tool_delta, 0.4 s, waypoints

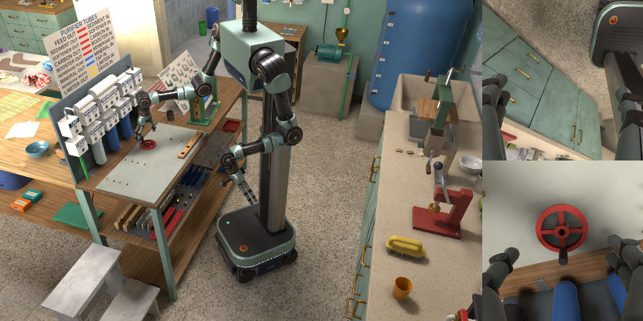R -543 1198 1752, -12 99 8, -55 0 -84, 108, tips 0 -63 146, 12 61 147, -12 62 147. L 15 1217 1296, 40 92 1, -38 16 91, 126, tips 0 75 145, 12 -74 147, -12 -74 147. Base. Camera 1293, -1 62 78, 100 1 0

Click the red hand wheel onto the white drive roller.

R506499566499500499501t500501500i500500500m500500500 L500500500 B500500500
